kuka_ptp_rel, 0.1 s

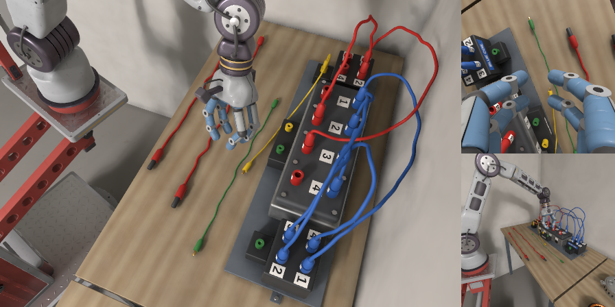R joints 74 20 99 -22 59 -148, 367 -549 227, -29 -16 -94, 7 98 -18, 24, tips 18 -20 147, 18 20 146, -18 20 146, -18 -20 147. Torso joints 361. Base. Camera 30 -827 852, 41 34 -85, 64 -77 1

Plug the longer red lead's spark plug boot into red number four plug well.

PTP_REL {A1 -0.82, A2 -0.20, A3 3.36, A4 -4.56, A5 -0.73, A6 2.61}
GRIP(24.1)
